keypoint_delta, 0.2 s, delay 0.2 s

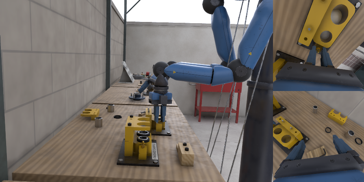R 64 211 1297, -65 67 -36, -66 -26 70, 94. L 113 283 1046, 0 100 0, 96 0 27, 20. Base. Camera 348, 0 15 99, 100 -3 0

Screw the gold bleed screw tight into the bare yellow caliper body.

L501500500484500502512499498 B500500500
